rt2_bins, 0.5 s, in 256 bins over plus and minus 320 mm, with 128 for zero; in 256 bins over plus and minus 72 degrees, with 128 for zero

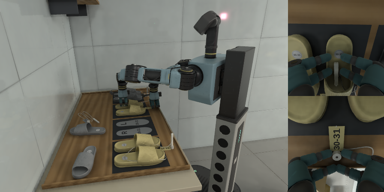R 404 67 4, -3 -2 -100, 76 -65 0, 17, tips 19 -15 109, 19 18 109, -19 6 107, -19 -6 107. L 582 207 23, 0 0 -100, 77 -64 0, 17, tips 19 16 110, 19 -17 109, -19 -16 109, -19 17 109. Base. Camera -381 1054 599, 62 -69 -37, -75 -66 -3

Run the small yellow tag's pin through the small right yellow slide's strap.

0 128 128 128 128 128 128 207 128 125 129 128 132 129 128 131 129 128 125 129 128 128 128 128 128 128 244 128 125 128 128 131 128 128 131 128 128 125 128 128 128 128
